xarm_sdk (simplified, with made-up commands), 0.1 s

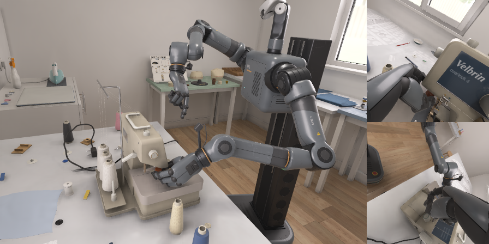R 516 145 1000, 41 -11 -91, -42 86 -30, 0, tips 35 77 95, 30 110 121, 6 40 65, -13 38 60. L 573 404 863, 68 -53 -51, -51 -84 19, 7, tips 17 -28 123, 25 -60 124, 6 -43 73, -13 -40 65. Base. Camera 605 1051 1312, -14 -91 -38, -99 12 6
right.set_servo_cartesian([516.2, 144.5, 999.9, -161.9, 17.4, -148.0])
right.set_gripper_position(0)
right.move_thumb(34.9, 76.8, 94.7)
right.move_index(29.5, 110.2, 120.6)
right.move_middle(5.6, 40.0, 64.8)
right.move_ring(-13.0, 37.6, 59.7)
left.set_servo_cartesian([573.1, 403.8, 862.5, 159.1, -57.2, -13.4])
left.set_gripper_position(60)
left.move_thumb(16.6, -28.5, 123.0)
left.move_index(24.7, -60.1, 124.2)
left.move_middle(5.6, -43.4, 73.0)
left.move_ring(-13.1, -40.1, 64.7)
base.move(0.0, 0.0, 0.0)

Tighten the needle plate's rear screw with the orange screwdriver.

right.set_servo_cartesian([516.4, 144.7, 999.8, -161.9, 17.4, -148.0])
right.move_thumb(34.9, 76.7, 94.3)
right.move_index(29.4, 109.5, 120.3)
right.move_middle(5.6, 40.0, 64.7)
right.move_ring(-12.8, 37.7, 59.6)
left.set_servo_cartesian([574.0, 404.5, 861.3, 159.1, -57.2, -18.9])
left.set_gripper_position(0)
left.move_thumb(19.5, -47.8, 117.3)
left.move_index(23.7, -42.1, 117.2)
left.move_middle(5.6, -43.4, 70.0)
left.move_ring(-13.1, -40.1, 61.7)
